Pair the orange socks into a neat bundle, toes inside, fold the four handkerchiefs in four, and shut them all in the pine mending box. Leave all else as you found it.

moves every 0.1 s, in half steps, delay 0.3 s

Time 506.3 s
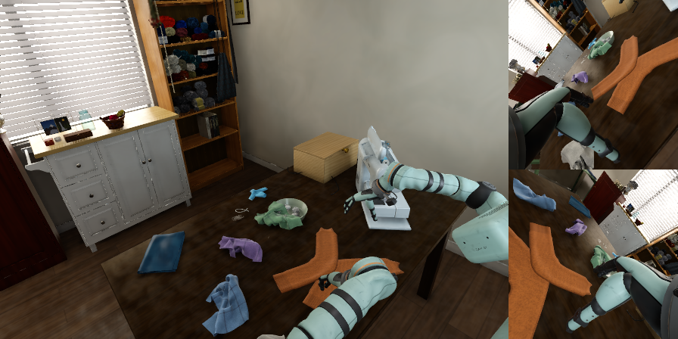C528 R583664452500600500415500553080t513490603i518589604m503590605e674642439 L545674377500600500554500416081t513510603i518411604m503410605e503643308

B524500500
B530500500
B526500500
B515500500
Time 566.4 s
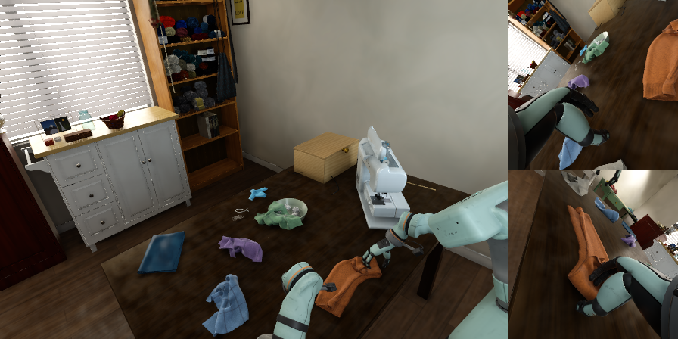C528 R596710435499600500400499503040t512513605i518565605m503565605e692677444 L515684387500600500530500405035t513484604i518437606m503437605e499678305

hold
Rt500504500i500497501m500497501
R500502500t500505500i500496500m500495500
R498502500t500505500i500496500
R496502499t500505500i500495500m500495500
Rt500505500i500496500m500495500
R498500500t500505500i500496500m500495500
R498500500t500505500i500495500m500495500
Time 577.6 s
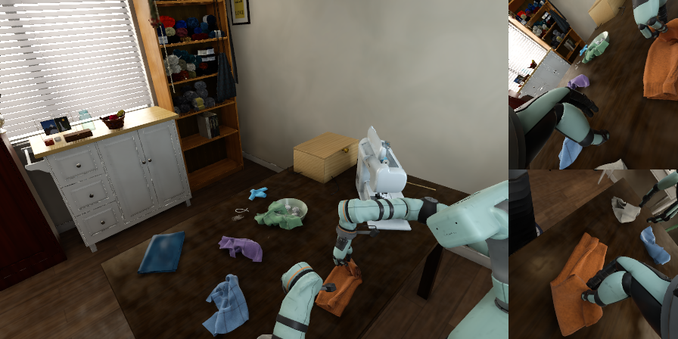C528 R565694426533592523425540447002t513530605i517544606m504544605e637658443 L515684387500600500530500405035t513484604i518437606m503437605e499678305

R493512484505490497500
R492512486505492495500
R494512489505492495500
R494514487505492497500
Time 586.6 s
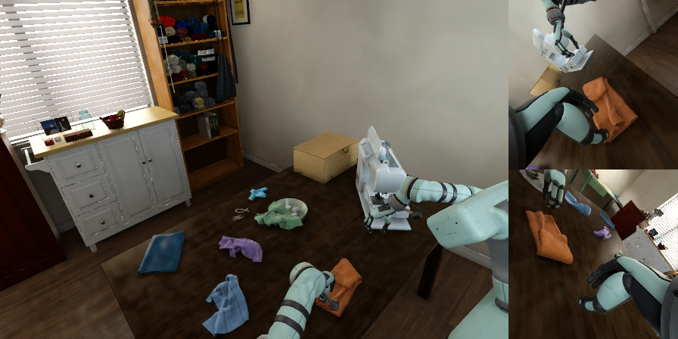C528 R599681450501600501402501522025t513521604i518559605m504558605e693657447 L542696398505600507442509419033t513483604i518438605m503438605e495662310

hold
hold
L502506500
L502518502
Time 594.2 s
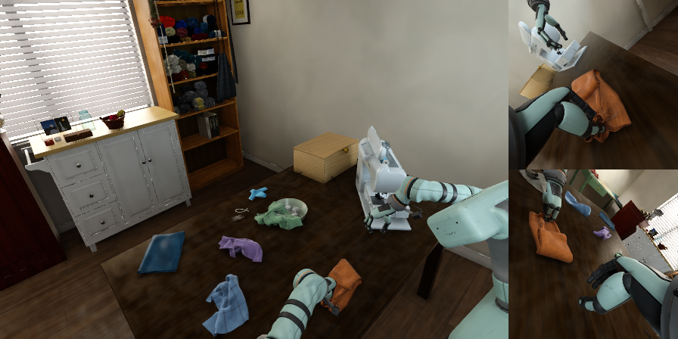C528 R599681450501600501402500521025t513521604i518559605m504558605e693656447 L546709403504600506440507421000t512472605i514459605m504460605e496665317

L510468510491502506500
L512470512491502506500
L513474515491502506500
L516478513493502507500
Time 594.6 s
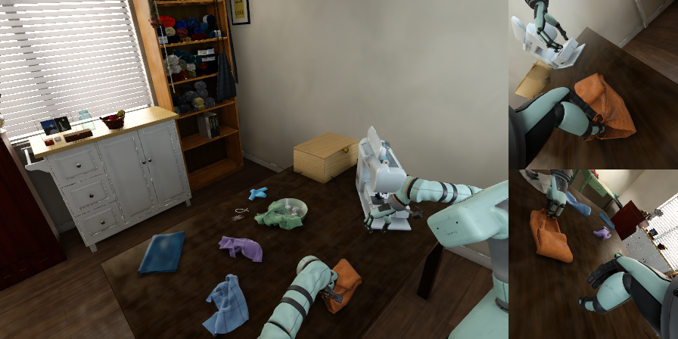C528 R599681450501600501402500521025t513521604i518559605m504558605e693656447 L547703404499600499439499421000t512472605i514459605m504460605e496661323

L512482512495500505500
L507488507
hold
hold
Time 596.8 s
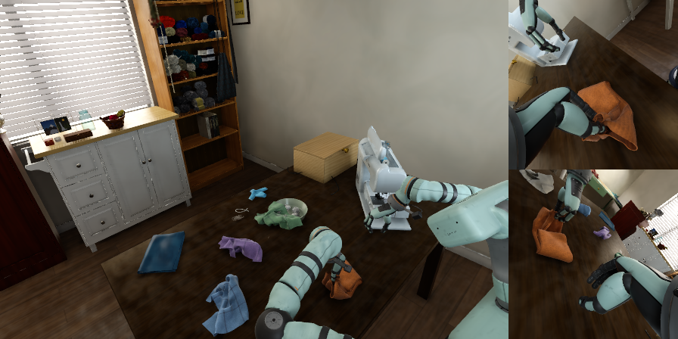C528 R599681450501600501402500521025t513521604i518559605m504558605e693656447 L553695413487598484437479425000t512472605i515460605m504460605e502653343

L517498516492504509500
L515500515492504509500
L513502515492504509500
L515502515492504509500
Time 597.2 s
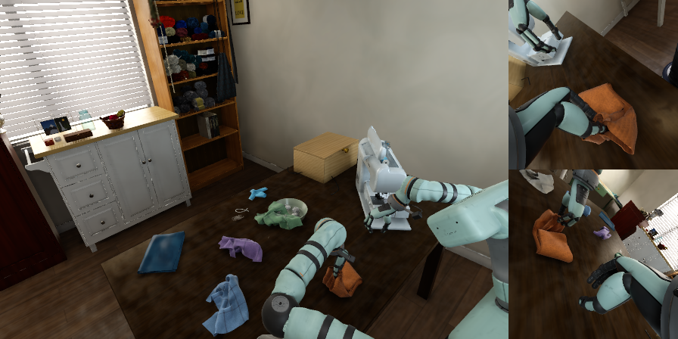C528 R599681450501600501402500521025t513521604i518559605m504558605e693656447 L556694417481596478436471429000t512472605i515460605m504460605e506650351

L515504515493504507500
L513506515493504507500
L512506512492504509500
L514506513492504509500
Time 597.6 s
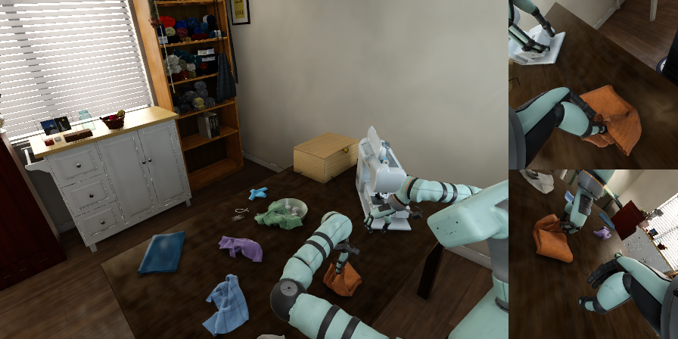C528 R599681450501600501402500521025t513521604i518559605m504558605e693656447 L559695420474593473436462433000t512472605i515460605m504460605e512649359

L512506511492504509500
L510508510492502509500
L510508510495502507500
L509510508495502507500
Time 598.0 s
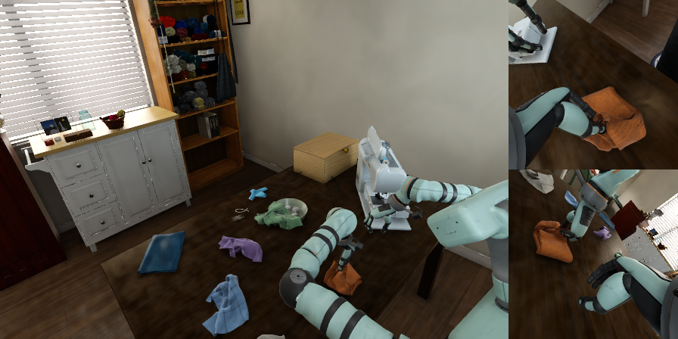C528 R599681450501600501402500521025t513521604i518559605m504558605e693656447 L562697424467589467437454438000t512472605i515460605m504460605e518648366

L509508506495502507500
L509508506495502507500
L507508505495502505500
L505508505495502505500
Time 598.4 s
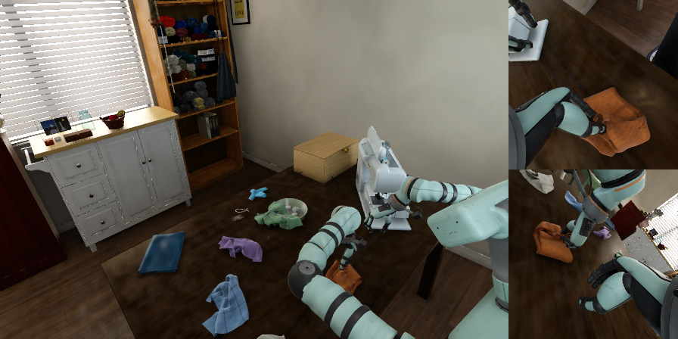C528 R599681450501600501402500521025t513521604i518559605m504558605e693656447 L564700426462585463439447442000t512472605i515460605m504460605e523648371

hold
L500498498
hold
hold
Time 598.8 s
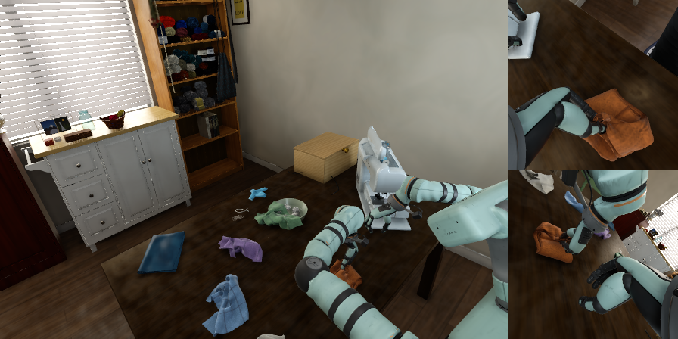C528 R599681450500600501402500521025t513521604i518559605m504558605e693656447 L566702428457581460441441445000t512472605i515460605m504460605e528648374

hold
L504498501500500502500
L507498503497500504500
L509498504495500503500
L509498504495500503500
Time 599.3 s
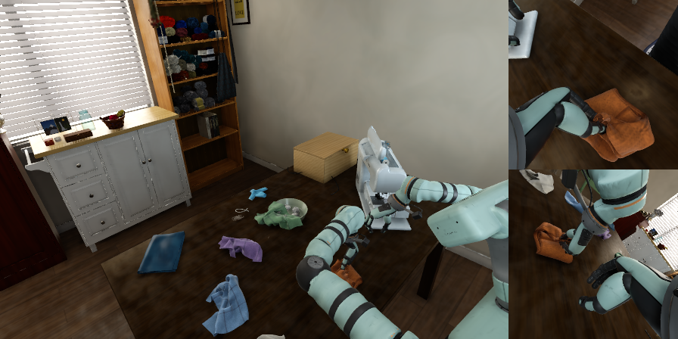C528 R599681450500600501402500521025t513521604i518559605m504558605e693656447 L566702428457581460441441445000t512472605i515460605m504460605e528648375

L509496504497502506500
L507496503497500506500m500504498
L504498501
hold
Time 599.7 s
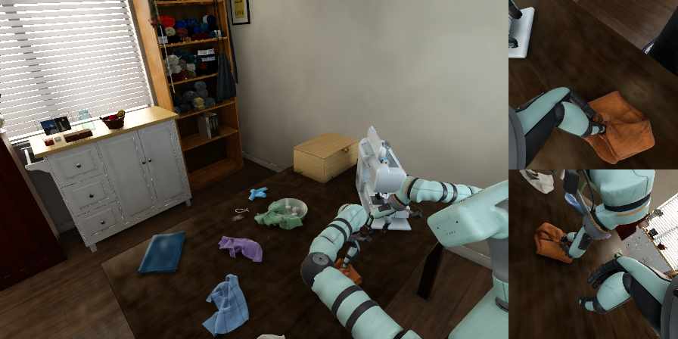C528 R599681450500600501402500521025t513521604i518559605m504558605e693656447 L568702430455578457442438447000t512472605i515460605m504460605e532648377

hold
hold
hold
hold
L499496496
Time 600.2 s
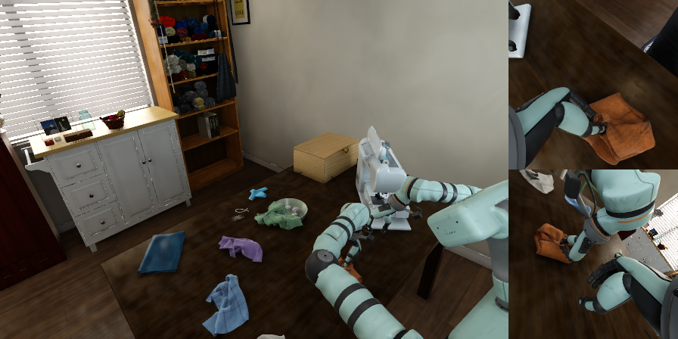C528 R599681450500600501402500521025t513521604i518559605m504558605e693656447 L569702430453576456444435448000t512472605i515460605m504461605e535647378

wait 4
Lt502483494i502508496m500502498
Lt502493497i503499500m500494500
Lt501504499i502486502m500486501
Lt500508499i501483500m500482501
Lt500510500i501483499m500486500
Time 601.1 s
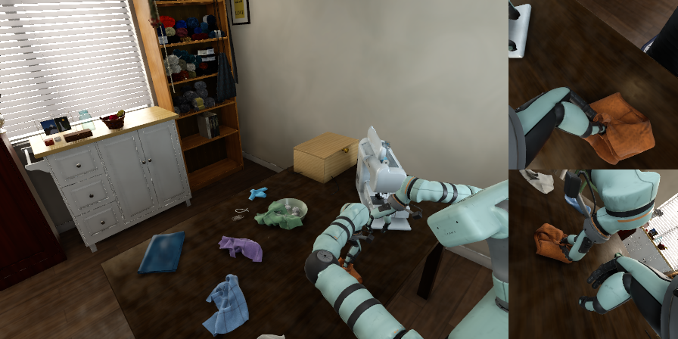C528 R599681450500600501402500521025t513521604i518559605m504558605e693656447 L568702430453576456444435448000t512472605i516460605m504460605e534647378

Lt500506500i500491499m500493500
Lt500502500i500497500
hold
hold
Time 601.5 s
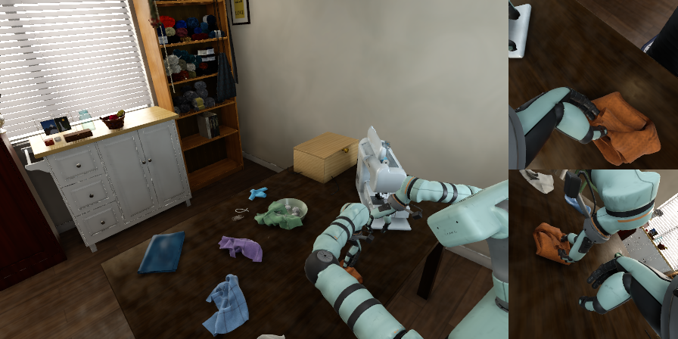C528 R599681450500600501402500521025t513521604i518559605m504558605e693656447 L568702430453576456444435448024t512479604i518443605m504443605e534647378

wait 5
L504480501505500495500
L507464503510498490500
L506458501512496488500
L502458498512494488500
L497462495512492488500
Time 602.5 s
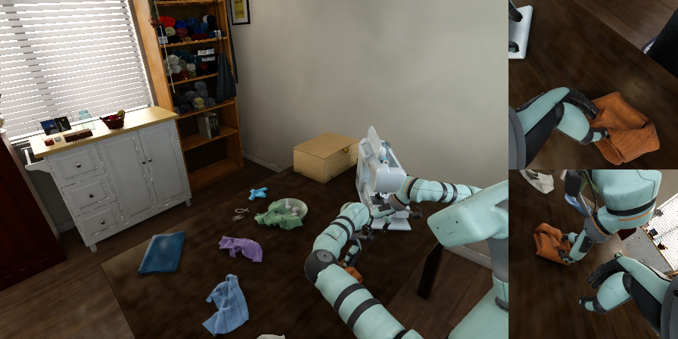C528 R599681450500600500402500521025t513521604i518559605m504558605e693656447 L569701431454578457443437447025t512480604i517442605m504442606e534647378

L492466490515490487500
L483468484515488487500
L476468479515486487500
L469472472517486487500
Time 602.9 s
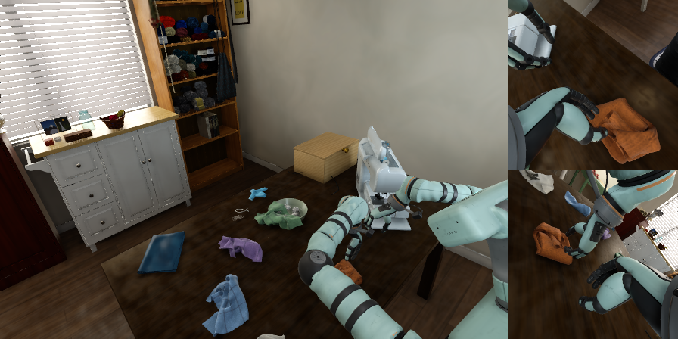C528 R599681450500600500402500521025t513521604i518559605m504558605e693656447 L570693431463585463440448439025t512480604i517442605m504442606e529643375

L464474466517486487500
L460478464515486487500
L458484463515486487500
L456488463517486487500
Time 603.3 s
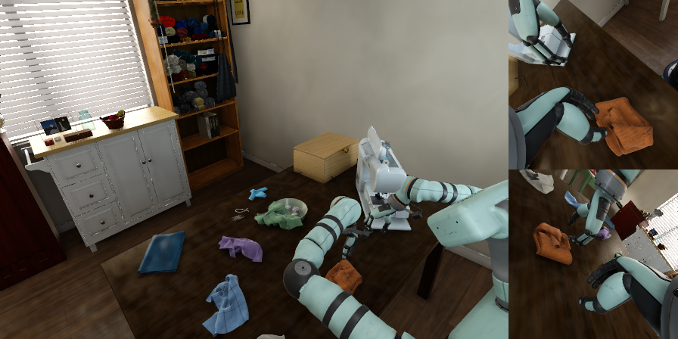C528 R599681450500600500402500521025t513521604i518559605m504558605e693656447 L565687427475593472442462427025t512480604i517442605m504442606e518643365

L457492461516486489500
L455496459514486491500
L453498458514486492500
L453498458514486492500
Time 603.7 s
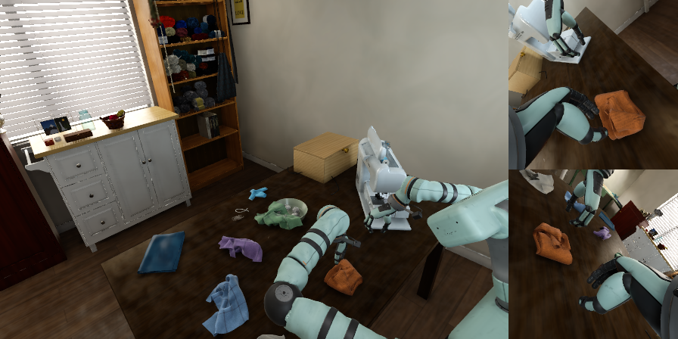C528 R599681450500600500402500521025t513521604i518559605m504558605e693656447 L556683420488598482448479418025t512480604i517442605m504442606e506644350

L455498459511488494500
L457498461511490494500
L462496464509490494500
L478496477505494497500
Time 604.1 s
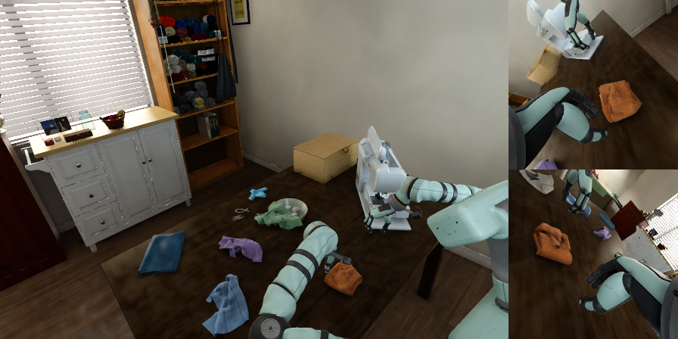C528 R599681450500600500402500521025t513521604i518559605m504558605e693656447 L546683412496600493456492410025t512480604i517442605m504442606e498646333

hold
hold
L502498500
hold
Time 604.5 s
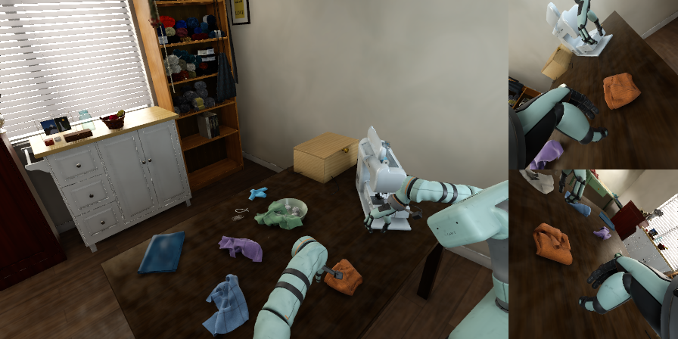C528 R599681450500600501402500521025t513521604i518559605m504558605e693656447 L538683405500600500462500407025t512480604i517442605m504442606e496646319

hold
L502496502502506498500
L505498507505514497500
L506500509505518497500
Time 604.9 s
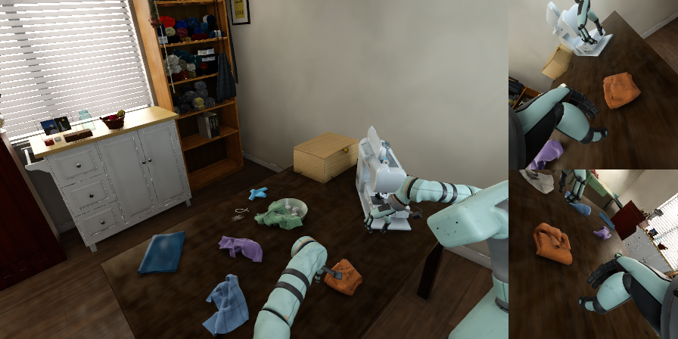C528 R599681450501600501402500521025t513521604i518559605m504558605e693656447 L538683405500600500462500407025t512480604i517442605m504442606e496646319

L506500509503518496500
L508500510505518495500
L509502508505520495500
L509504508505522495500
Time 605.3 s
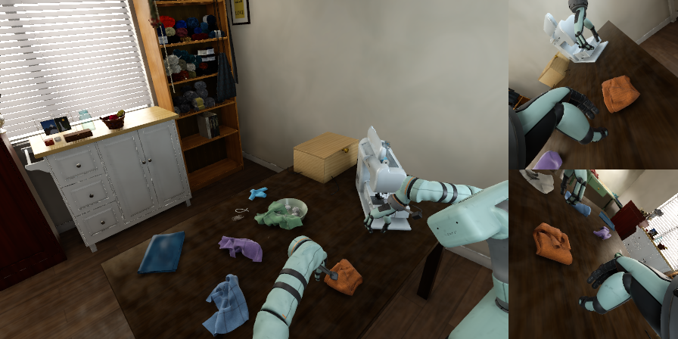C528 R599681450501600501402500521025t513521604i518559605m504558605e693656447 L539684407502600502453503412025t512480604i517442605m504442606e496648320

L510506510507524495500
L510508510507524495500
L512508511505524495500
L512508511505524495500
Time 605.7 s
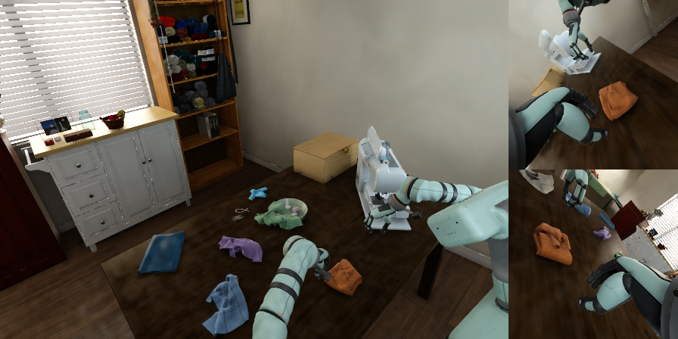C528 R599681450501600501402500521025t513521604i518559605m504558605e693656447 L541685410507600505439508421025t512480604i517442605m504442606e496652323

L513510509507526493500
L515512509507526493500
L515514509505526495500
L515514509505526495500
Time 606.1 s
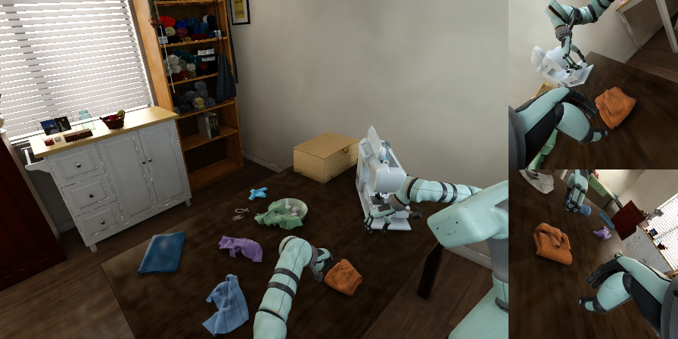C528 R599681450501600501402500521025t513521604i518559605m504558605e693656447 L544687413512599507426514435025t512480604i517442605m504442606e497658327

L515514509507524495500
L513514507507522495500
L513514507505522495500
L513516507503522493500
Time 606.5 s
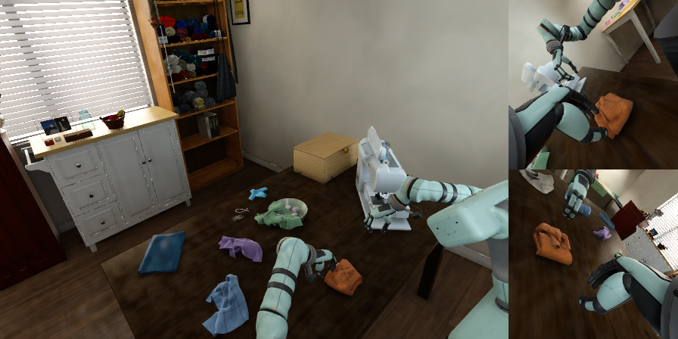C528 R599681450501600501402500521025t513521604i518559605m504558605e693656447 L547691415519598509415521452025t512480604i517442605m504442606e499664332

L513520505504520491500
L513522505504518491500
L514524503502518492500
L514524503502516492500
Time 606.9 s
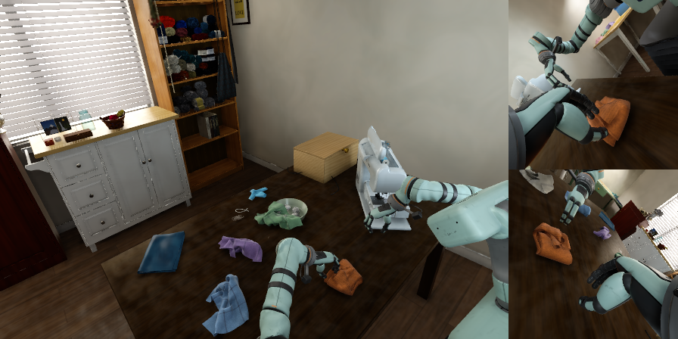C528 R599681450501600501402500521025t513521604i518559605m504558605e693656447 L550695417526596509409527468025t512480604i517442605m504442606e501670337

L512520502503514494500
L506510499503508496500
hold
hold
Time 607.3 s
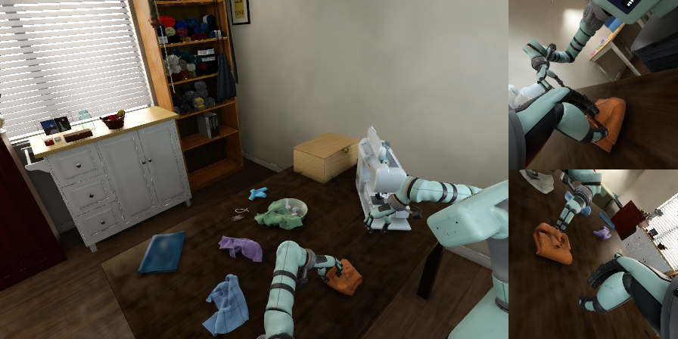C528 R599681450501600501402500521025t513521604i518559605m504558605e693656447 L553701418533594506408534481025t512480604i517442605m504442606e505675342

hold
L504500499t500497500i500502500m500503500
L506502499t500495500i500504500m500506500
L506502499t500495500i500504500
L506500499t500495500i500504500m500506500
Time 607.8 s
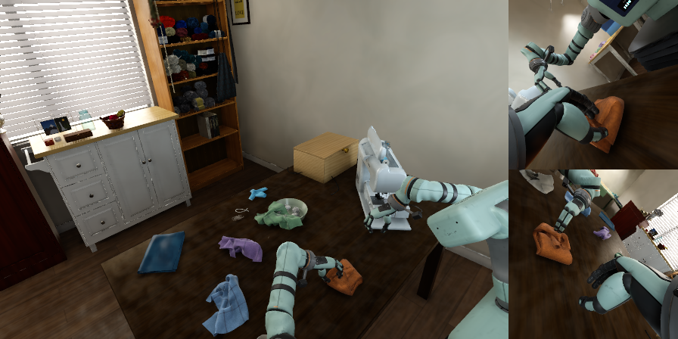C528 R599681450501600501402500521025t513521604i518559605m504558605e693656447 L553702418534594506408535483025t512480604i517442605m504442606e506677342

L506498499t500496500i500505500m500506500
L504498499t500496500m500506500
L504496499t500496500i500505500m500506499
L506496499t500496500i500505500m500506499
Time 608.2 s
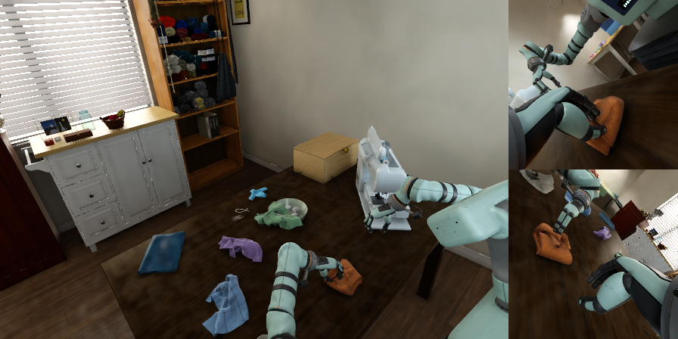C528 R599681450501600501402500521025t513521604i518559605m504558605e693656447 L554703418534594506408535483015t513475604i517446605m504448606e506677343

L506496499t500496500i500505500m500505500
L506498499t500495500i500505500m500505500
Lt500495500i500505500m500505500
Lt500495500i500505499m500504500
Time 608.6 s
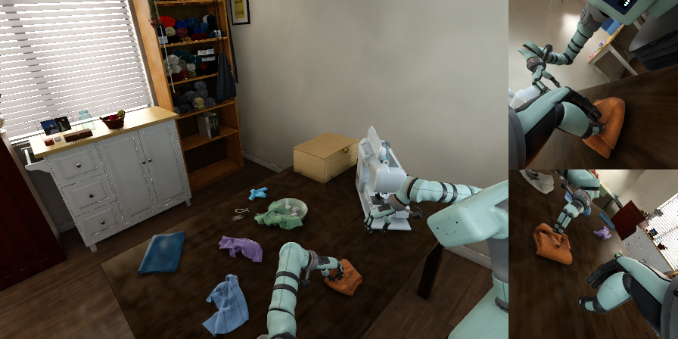C528 R599681450501600501402500521025t513521604i518559605m504558605e693656447 L555703418534594506408535483004t513470604i517452605m504455605e506678343

Lt500495500i500506499
Lt500494499i500505498
Li500502500m500502499
Lt501492497i499504499m500504498
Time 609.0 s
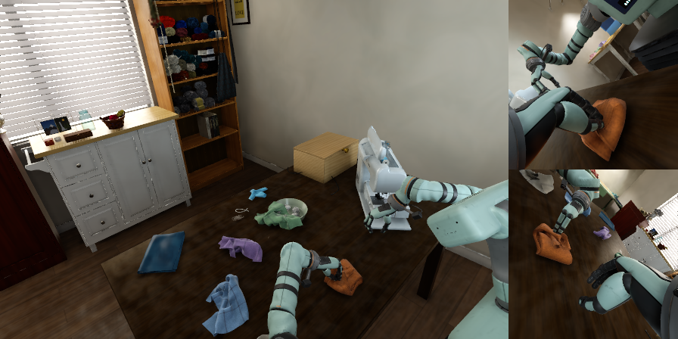C528 R599681450501600501402500521025t513521604i518559605m504558605e693656447 L556703419534594506408535483000t513466605i518457606m504460606e506678343

Lt501488495i499507497m500505497
Lt501487495i499509496
hold
Li499508497m501504498
L500496498500500502500
L502490498499500504500
L505486497498500508500
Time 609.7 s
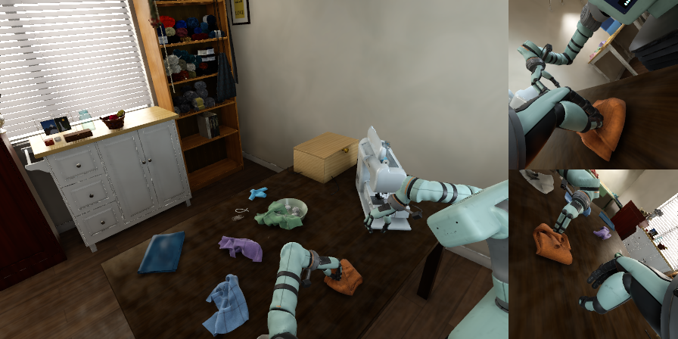C528 R599681450501600501402500521025t513521604i518559605m504558605e693656447 L556703419534594506408535483000t512463604i518458605m503462605e506678343

L505486497498500510500
L506484499498500510500
L506482499498500512500
L508482500498500512500
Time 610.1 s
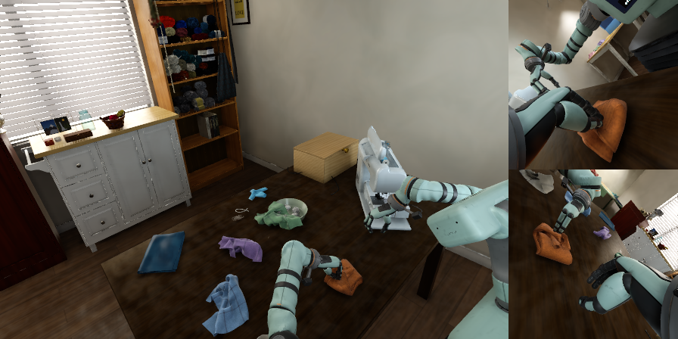C528 R599681450501600501402500521025t513521604i518559605m504558605e693656447 L556702419531595506407531482000t512463604i518457606m503462605e506676344

L510484500498500512500
L510484500498500512500
L512484500497500514500t500499500i499502500m500497500
L514484501497500514500
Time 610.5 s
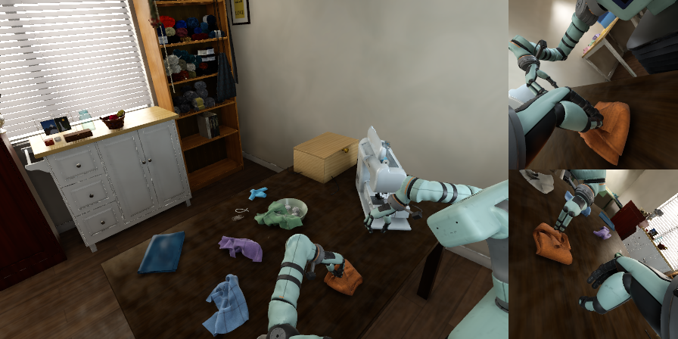C528 R599681450501600501402500521025t513521604i518559605m504558605e693656447 L557699419523597504404523482000t512463604i518457606m503462605e506672346

L514484501498500512500t500499500i500501500
L514486501498500512500i500501500e507476518
L514488501500500512500
L516488501500500510500i500502499
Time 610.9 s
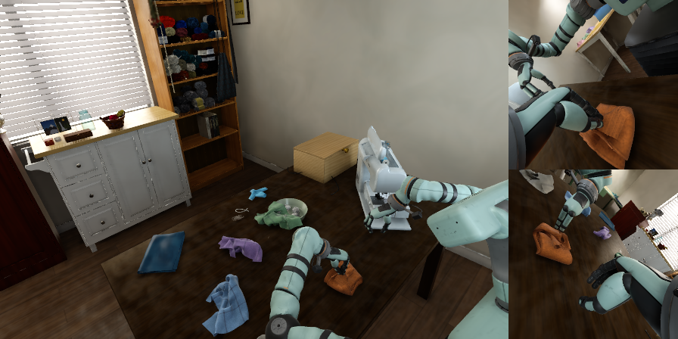C528 R599681450501600501402500521025t513521604i518559605m504558605e693656447 L560696419513599502403513482000t512465605i518457606m503459605e506667349

L516490501498500510500
L512492500498500508500
L508494500499500504500
hold
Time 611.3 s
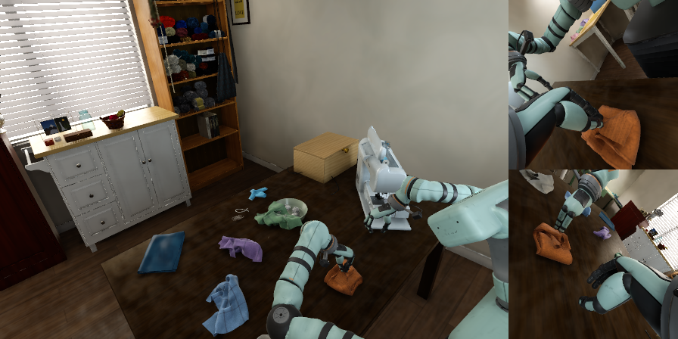C528 R599681450500600501402500521025t513521604i518559605m504558605e693656447 L563694420504600501402504482000t512465605i518457606m503459605e508662352

hold
Li500499500
Lt500498499
hold
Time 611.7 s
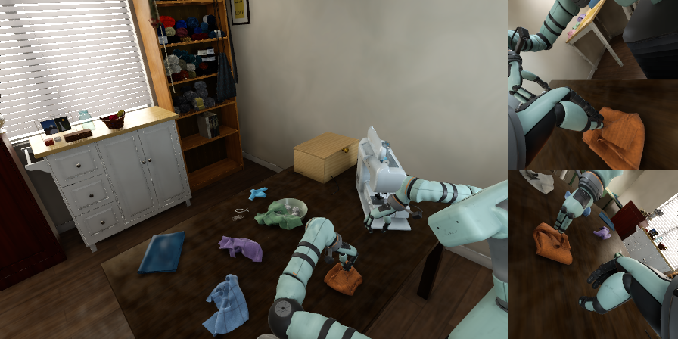C528 R599681450500600501402500521025t513521604i518559605m504558605e693656447 L564694420500600500402500482000t512465605i518459605m503459605e509661354

hold
Lt501497499
hold
Li501500500
Li501500500
Li500499500
Lt500498499
hold
Lt500497499
L498496498t500496499i500499500
L491498496500500498500t500499500i500496501m500497500
L483498493501500494500t500507500i501488502m500491500
L477498492502500490500t501513499i501487500m500487500
L473500491502500490500t501513500i501485501m500487500
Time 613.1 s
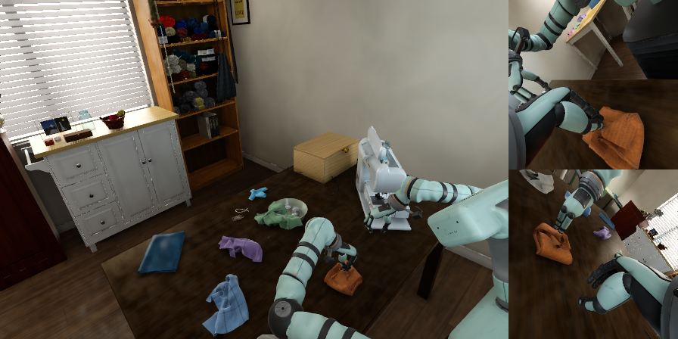C528 R599681450500600501402500521025t513521604i518559605m504558605e693656447 L564693420500600500402500482000t512466605i518459605m503459605e509661354

L473504491502500490500i500487500m500491500
L477504492504500489500t500504500i499494499
L481506492502500488500t500501500
L485508493502500488500
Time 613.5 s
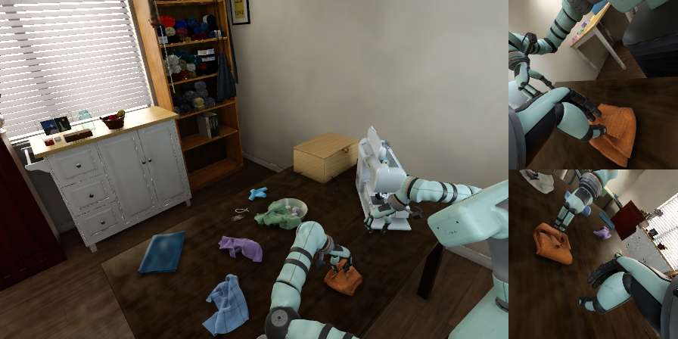C528 R599681450500600501402500521025t513521604i518559605m504558605e693656447 L559694419507600501402507482019t512477605i519446606m503445605e506663350

L491512496502500490500
L494516497501500494500
L496522497501500496500
L499528496501500496500
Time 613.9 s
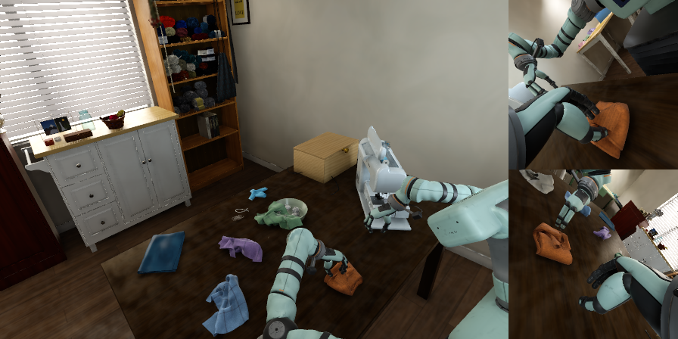C528 R599681450500600501402500521025t513521604i518559605m504558605e693656447 L555696418516599503403517482025t512480605i518442605m503442605e505667346

L499530496
L498528498500500498500
L500516498
hold
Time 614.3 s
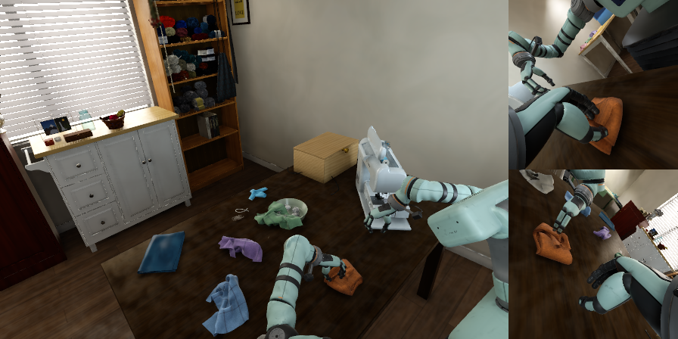C528 R599681450500600501402500521025t513521604i518559605m504558605e693656447 L554702418520598503404520482025t512480605i518442605m503442605e505671345

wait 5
Lt500498500i500501500m500501500
L502500498t500493500i500505500m500505500
L504502499
L504504499t500494500i500505500m500505500
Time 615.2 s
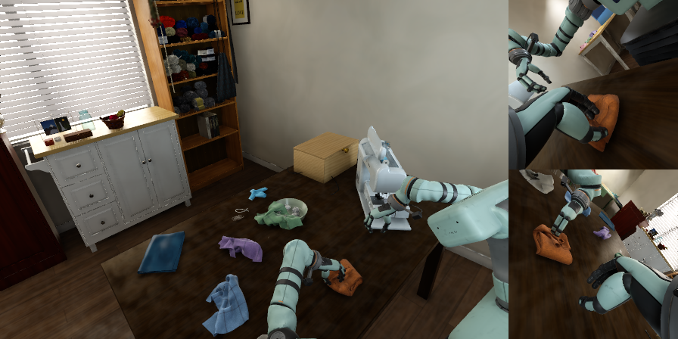C528 R599681450501600501402500521025t513521604i518559605m504558605e693656447 L554706418520598504404521482025t512480605i518442605m503442605e506674344

L504504499t500494500i500505500m500505500
L504502499t500494500i500505500m500505500
L504500499t500494500i500506500m500505500
L504498499t500494500i500506500m500506500
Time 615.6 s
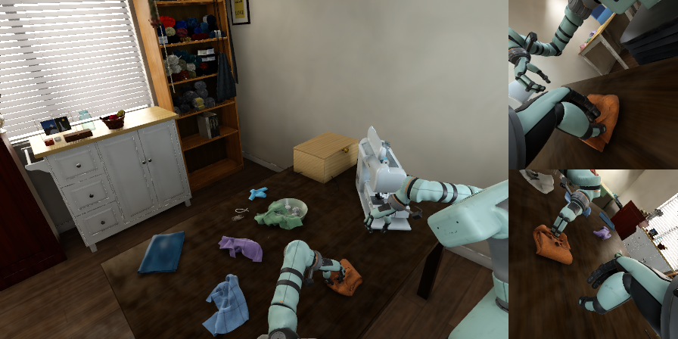C528 R599681450500600501402500521025t513521604i518559605m504558605e693656447 L555707418521598504404521482013t512473605i518448605m503447605e506674344

L504498499t500493500i500506500m500506500
L504498499t500492499i500507499m500506499
L504498499t500491498i500508498m500507499
Lt500494498m500507499
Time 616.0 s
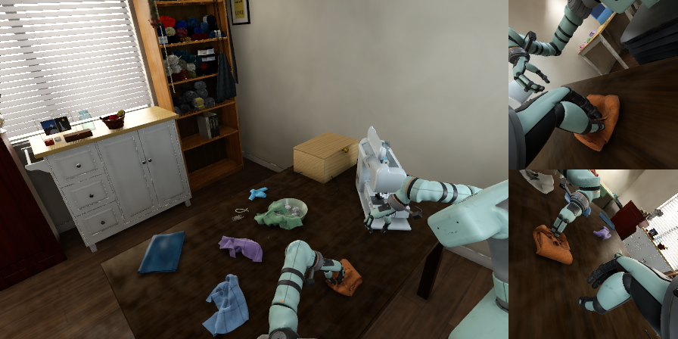C528 R599681450500600501402500521025t513521604i518559605m504558605e693656447 L556707418520598504404521482003t513468606i518453606m503453606e506675345

L502498498t501487497m500503498
Lt501481495i499508497m501505497
Lt502475492i498511495m501506496
Li498512495
